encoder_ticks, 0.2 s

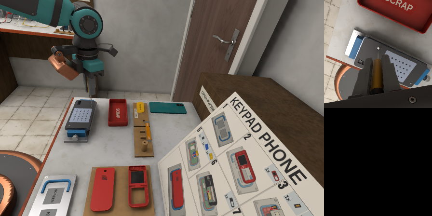R joints -34 -14 123 0 70 166, 424 245 103, 0 0 -100, 74 -67 -1, 14. Camera 628 -303 450, 8 82 -57, 99 1 15
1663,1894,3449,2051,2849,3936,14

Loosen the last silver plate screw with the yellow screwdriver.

1661,1894,3449,2047,2848,3940,0
